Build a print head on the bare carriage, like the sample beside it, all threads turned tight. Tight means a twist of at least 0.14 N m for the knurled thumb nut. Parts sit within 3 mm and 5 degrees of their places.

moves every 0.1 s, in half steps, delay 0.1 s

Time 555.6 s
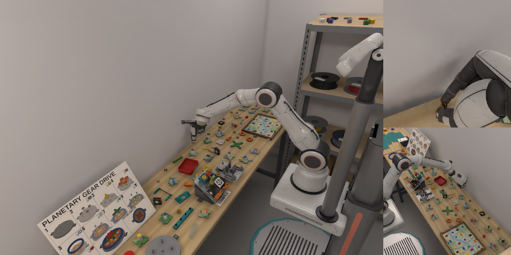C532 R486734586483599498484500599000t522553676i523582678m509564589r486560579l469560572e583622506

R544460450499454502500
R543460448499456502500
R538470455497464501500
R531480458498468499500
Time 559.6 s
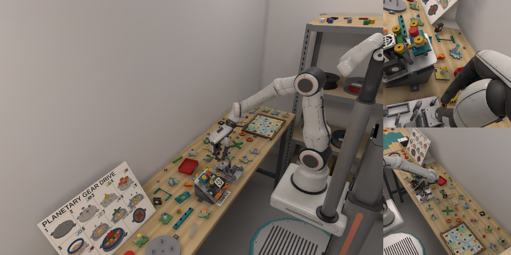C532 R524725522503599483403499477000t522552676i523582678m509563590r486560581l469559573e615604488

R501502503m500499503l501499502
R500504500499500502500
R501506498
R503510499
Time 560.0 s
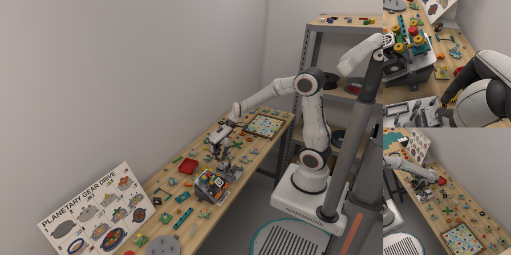C532 R524726522503598483403499477000t522551676i523582678m510562594r486559583l470558576e615604489

R502510501r499500501l500500501
R502510501
R502508501
R503508499
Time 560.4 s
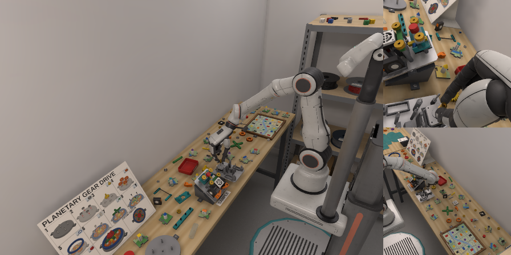C532 R524729522503598483403499477000t522551676i523582678m510562594r485559584l469558577e613604490

R503510499
R503510499
R500510500
R500510500
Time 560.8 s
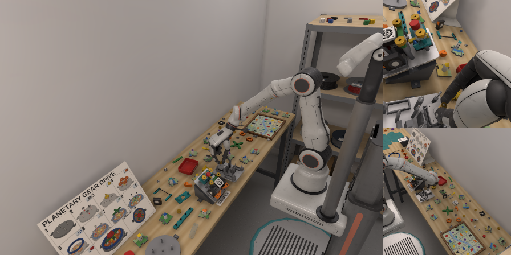C532 R524731522503598483403499477000t522551676i523582678m510562594r485559584l469558577e612605491

R502510501
R503510499502500501500
R503510499
R503508499
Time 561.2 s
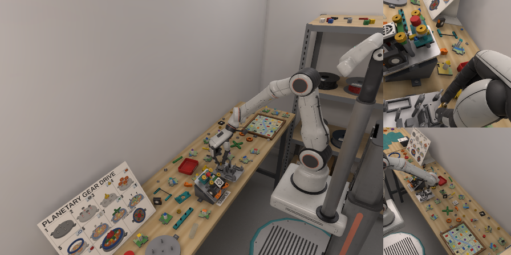C532 R524734522503599483403499477000t522551676i523581678m510562594r485559584l469558577e611605492

R502506501
R502504501
R500502500
hold
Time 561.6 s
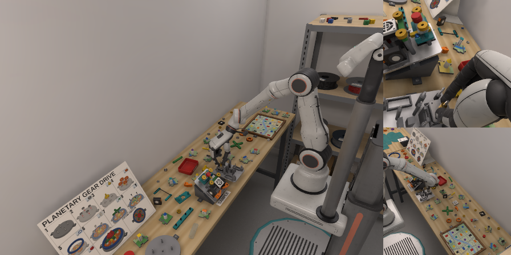C532 R524735522503599483403499477000t522551676i523581678m510562594r485559584l469558577e611605493

hold
Ri500498499
Rt500501500i500499500
Rt500499500i500501500
Rt500498500i500501500
Rt500498500i500502500
Rt500498500
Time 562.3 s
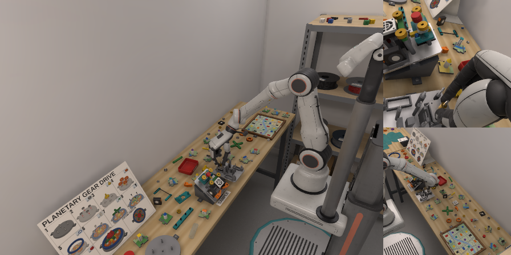C532 R524735522503599483403499477002t522549676i523583677m510562594r485559584l469558577e611605493

hold
Rt500498500i499502500m500500503r500500503l500500502
Ri499502500m499499508r500501504l501498504
R503490499i499502500r500501505l501498504
R503480499m499500507r500500503l501498504
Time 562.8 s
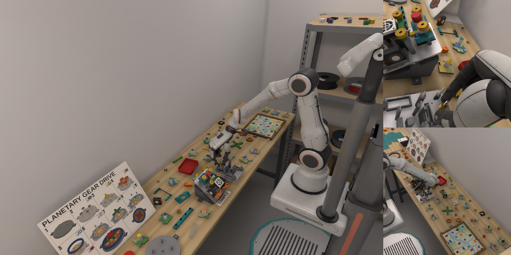C532 R524735522503599483403499477005t522547677i522585678m509561600r485560588l469556580e611605492

R502468501i500501500r500500503l500500502
R502458501m500501503r500499502l501500503
R502454501r500499502
R502460501l501500502
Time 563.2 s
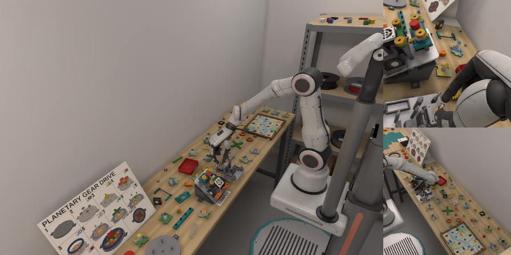C532 R524728522502599484403498477006t522547676i522587678m509562605r486559591l470555583e615604489

R501476498r500499501
Rr500499501
Rr500499501
R502500501r500499501
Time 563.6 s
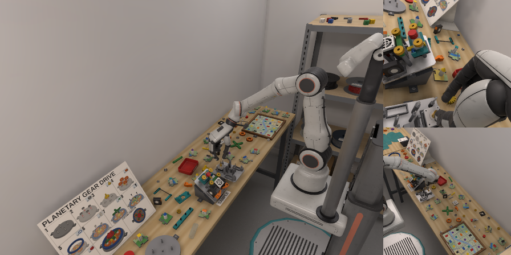C532 R524724522502599484403499477006t522547676i522587678m509562605r486558593l470555585e616603487

R500496500500498500500t500496500i499503500r500499501
R482486496500490500500t500490500i499509500
R460476492498480499500t500486500i499514500
R432476483499472497500t500483500i500518500
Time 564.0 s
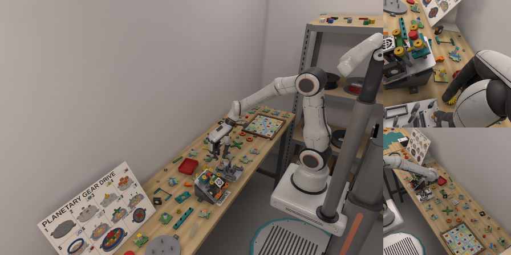C532 R521722521503599484404499472015t522540677i522592678m509562605r486557594l470555585e613604489

R412484473501466498500t500482500i500518500
R403496462500466500500t500482500i500518500
R407506457499470502500
R412514450499474502500
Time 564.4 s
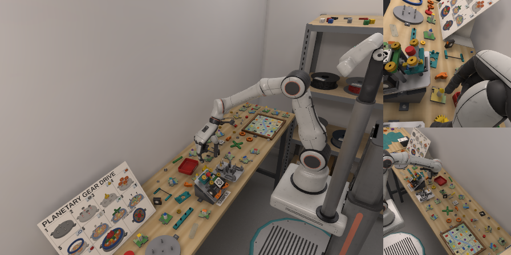C532 R502719515509598485414501449049t521518677i522615678m509562605r486557594l470555585e597611496

R417520443499478502500
R423524437499482502500
R430526431499486504500
R438528426499494504500
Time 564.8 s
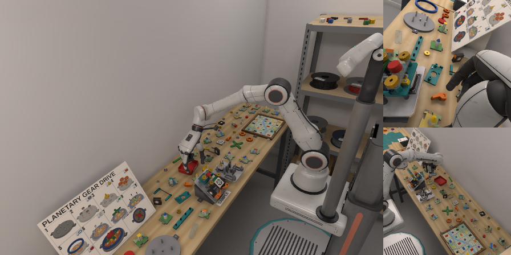C532 R484724502513598487424501435054t522515677i522618678m509562605r486557594l470555585e581619496

R443528423
R451524420
R460520423
R473518436
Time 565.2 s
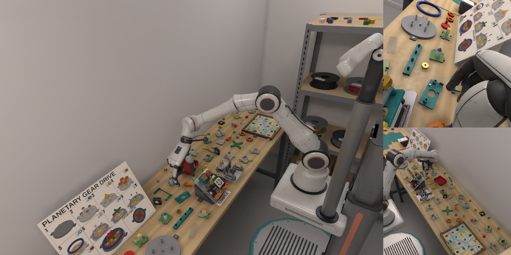C532 R472730484513598487425501434054t521515677i522618678m509562605r486557594l470555585e574624491

R481514452
R492506476
hold
R504498501
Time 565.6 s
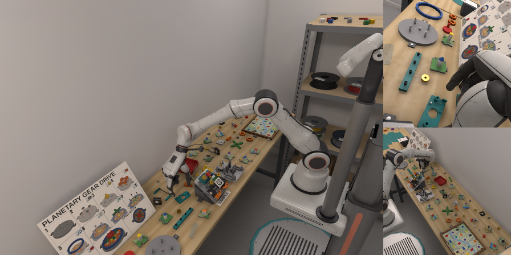C532 R468733475512598487425501434054t521515677i522618678m509562605r486557594l470555585e572625488

hold
hold
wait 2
R504496501
hold
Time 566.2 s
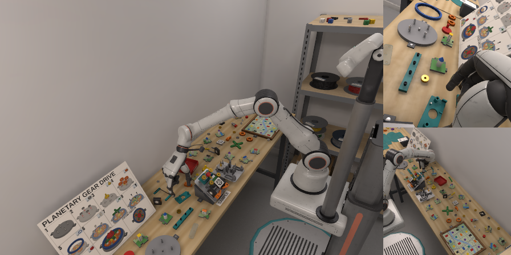C532 R468733476511598487425500434054t521515677i522618678m509562605r486557594l470555585e572625488

hold
R502498501
hold
R505504498
R512518492500498500500
R513530488
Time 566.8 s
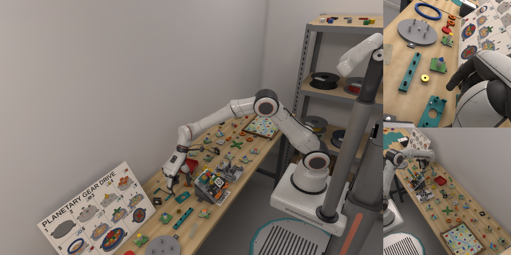C532 R468734475511598487425500434054t521515677i522618678m509562605r486557594l470555585e572625488

R512538492
R508534496
R505526498
R504516500
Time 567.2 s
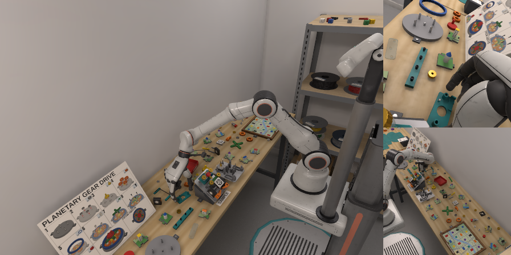C532 R470742474512598487425500434054t521515677i522618678m509562605r486557594l470555585e570627488

hold
R502498501
hold
hold
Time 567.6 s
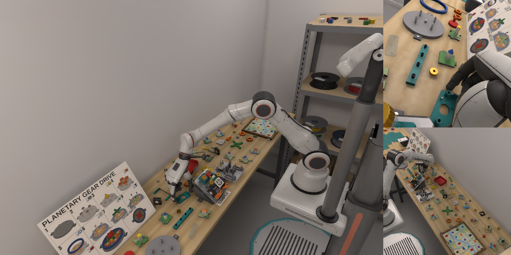C532 R470744474512598487425500434054t521515677i522618678m509562605r486557594l470555585e570627488

Rt500508500i500494500
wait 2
Rt500504500i500495500
Rt500502500i500497500
Rt500506500i500493500m500500497r500501497l500501497
Rt501511499i501490499m500499495r500500496l501500496
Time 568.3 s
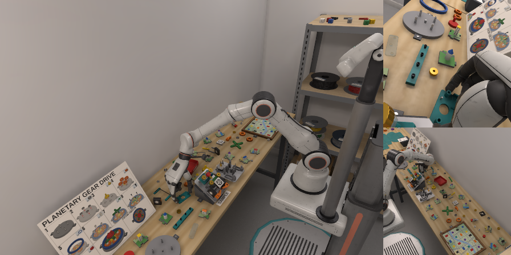C532 R470744474512598487425500434045t521521677i521612678m509562605r486557594l470555585e570627488

Ri501490499r500500496l501501496
Rt501513498i501488499m500500495r500500496l501501496
Rm500500496r500500496l501501496
R502494501t500512499m500500496r500501496
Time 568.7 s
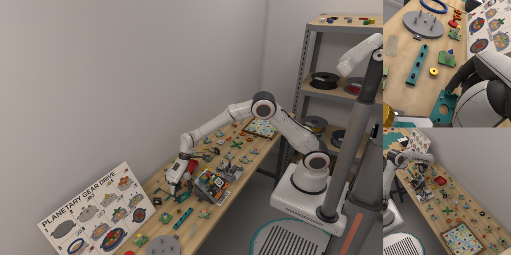C532 R470744474512598487425500434043t522523677i522611678m509562599r486557588l470557579e570627488

R502488501m500500496r500501496l500501497
R502480501i501487499m500500496r500501496l500501497
R504474501m500500496r500501496l500501497
R504472501i501488499m500500496r500501497l500501497
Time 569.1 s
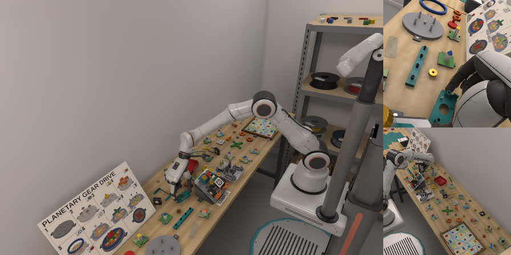C532 R470741474512598487425500434043t521522677i521611678m509562594r486558583l470558575e571626488

R502472501
R502478501m500502498r499502498l500501498
R503488499
hold
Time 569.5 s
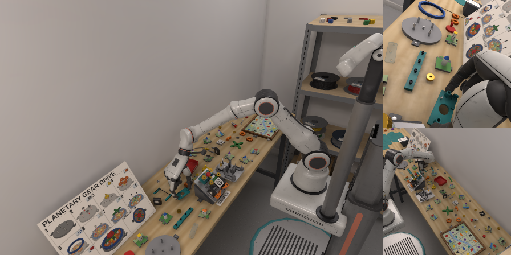C532 R470736474512598487425500434043t521522677i521611678m509563590r486560580l469559572e572624488

hold
hold
R504484512500516500500
R503470527500532500500
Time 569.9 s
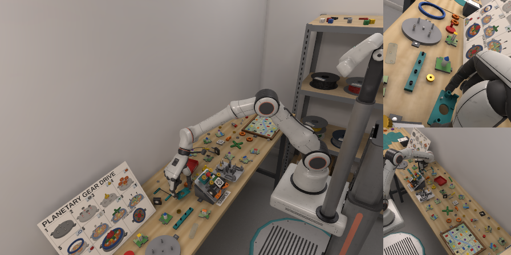C532 R470735475511598486422500437044t521522677i521611678m509564590r486560580l469559572e574623487

R503462550500546500500
R504466570500558500500
R504468576502564501500
R505470572502564501500
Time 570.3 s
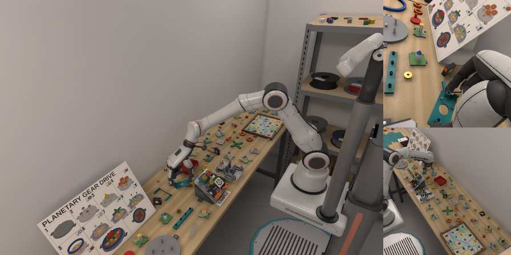C532 R470728488505598482403500474044t521522677i521611678m509564590r486560580l469559572e584616488

R506472558502558501500
R508476548503552499500
R508480537504546500500
R507482526504538500500
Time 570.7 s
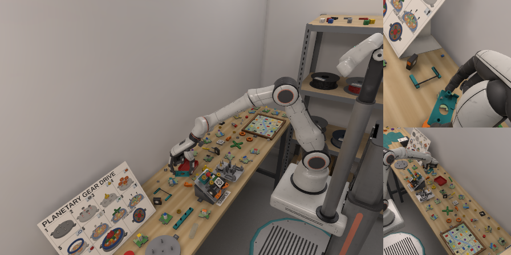C532 R470723499497598481401500515044t521522677i521611678m509564590r486560580l469559572e592611485

R506482517504534500500
R507484515503532499500
R508484514503532499500
R508484512503530499500
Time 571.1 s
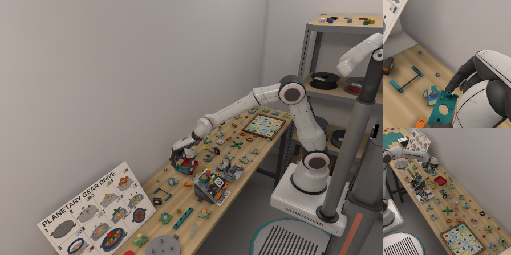C532 R471720503493598482408501540044t521522677i521611678m509564590r486560580l469559572e596609483

R509484510502530501500
R512486509503530499500
R512484509503532499500
R516482508503538499500
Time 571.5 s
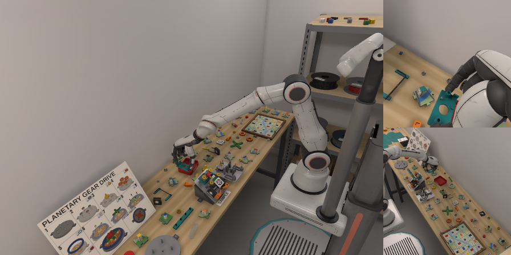C532 R472716505489598484420500561044t521522677i521611678m509564590r486560580l469559572e599607480

R519480507503542499500
R524478509503546499500
R534480511503554499500
R547480511503562499500
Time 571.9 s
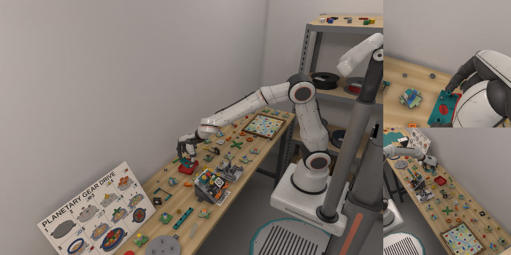C532 R478712507484598489447501585044t521522677i521611678m509564590r486560580l469559572e603606477

R559480514503564499500
R570486518503564497500
R585496523501564496500
R597504526501564496500
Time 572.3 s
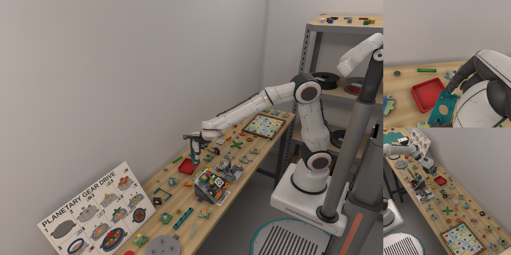C532 R492710512480598498494500600044t521522677i521611678m509564590r486560580l469559572e606605475

R610512531501564496500
R611520533501562496500
R605532533501560496500
R590544527500554496500
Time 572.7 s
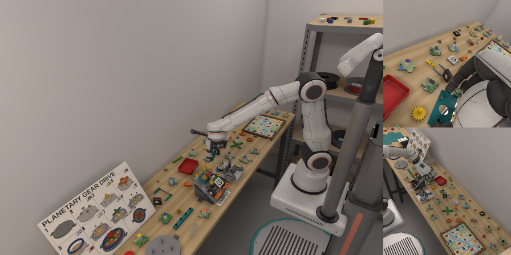C532 R515714519481598508540500592044t521522677i521611678m509564590r486560580l469559572e610604475

R559548518500540496500
R533542510501526496500
R514524503501512496500
Rt499512499m500500499r500501499
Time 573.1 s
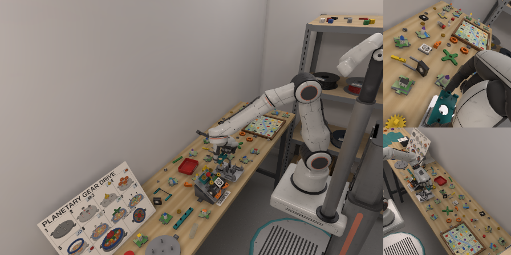C532 R524723522484598511558500581044t521522677i521611678m509564590r486560580l469559572e605605476

hold
hold
R500508500498502499500
R501516498496502499500
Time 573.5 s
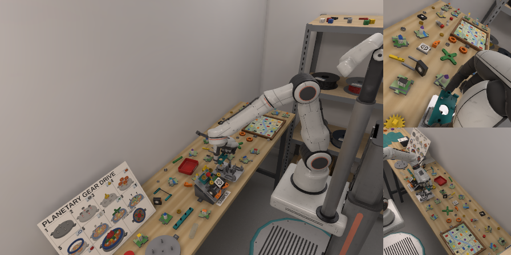C532 R524723522485598511559500581044t520522677i521611678m509564589r486561579l469559572e604605476

R501512498
hold
hold
hold
hold
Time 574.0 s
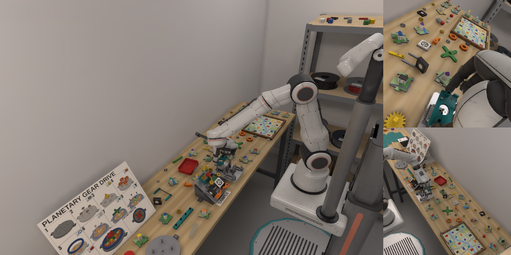C532 R523725521486598510559500581044t520522677i521611678m509564589r486561579l469559572e603606477

R503500503500502500500t502512499
R503502503
R502504501499502502500
R502506501
R502508501
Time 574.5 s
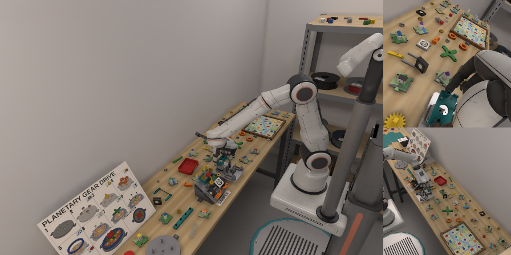C532 R523726522485598510560501580044t521522677i521611678m509564589r486561579l469559572e602606477

R502508501
R502508501
R502508501
R502510501
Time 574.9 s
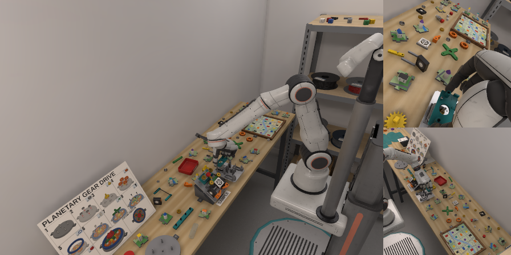C532 R523728522485598510560501580044t521522677i521611678m509564589r486561579l469559572e601606477

R502510501
R502508501
R502508501
R502508501
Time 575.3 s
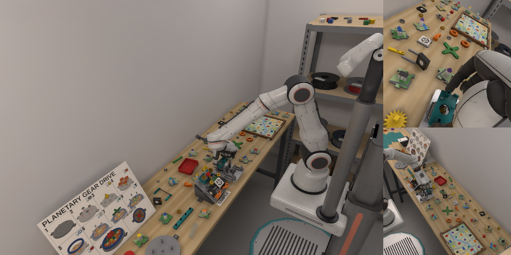C532 R523730522485598510560501580044t521522677i521611678m509564589r486561579l469559572e599607477

R502508501
R502508501
R502510501
R502510501
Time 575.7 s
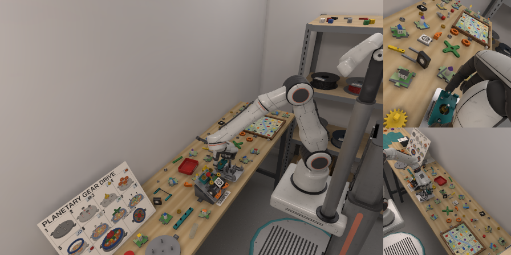C532 R523733522485598510560501580044t521522677i521611678m509564589r486561579l469559572e598607477

R502508501
R502506501
hold
hold
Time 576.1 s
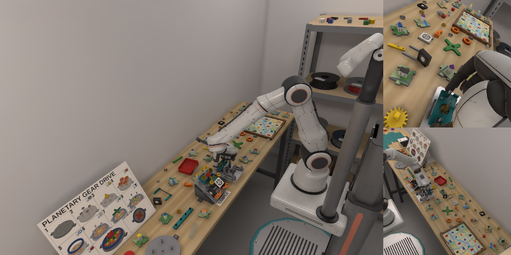C532 R523735522485598510560501580044t521522677i521611678m509564589r486561579l469559572e597608477

hold
Rt501506499i501494499
Rt500501500i500500501
Rt500499500i500501500
Rt500498500i500501500
Rt500498500i500502499
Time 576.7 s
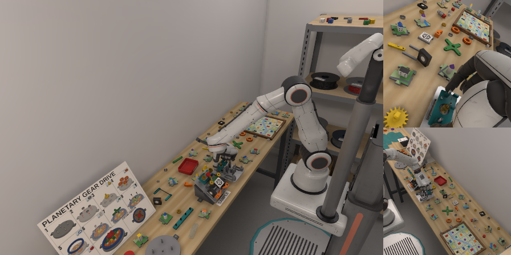C532 R523735522485598510560501580047t520520677i521613678m509564589r486561579l469559572e597608477

Rt500497500i500503500
Rt500497500i500503500
Ri500501500m500499506r500498505l501498505
R502494501t501499500i500499500m500499508l500498505
R502488501i500499500m500499508r500496506l501497508
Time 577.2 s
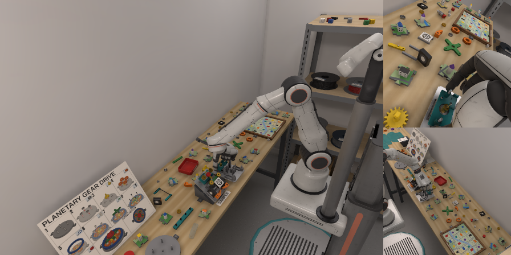C532 R523734522485598510560501580051t521517677i521616678m509563594r486559583l469558576e597608477

R502476501m500500509r500498507l500499505
R502464501m500500508r500499506l500500504
R502458501t500501500m500500506r500500506l501500502
R502460501r500500503l501500502
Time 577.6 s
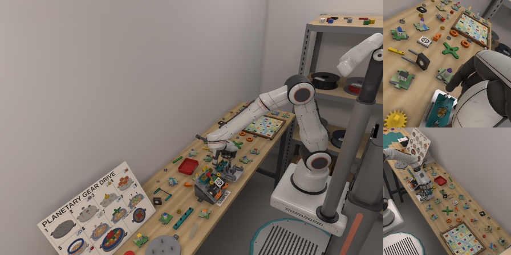C532 R523727522485598510560501580050t521517677i521615678m509562604r486557591l469557581e602606477

R502470501r500500503l501500502
Rm500500501l500500502
Rl500499502
hold
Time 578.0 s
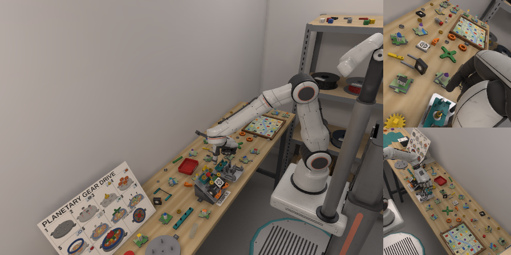C532 R523724522485598510560501580050t521518677i521615678m509562605r486557594l469556584e603605477

hold
Rl501500500
hold
Rt500496500i500505501
Rt500486501i500516501
Rt500476501i500524500
Rt500474498i500522498
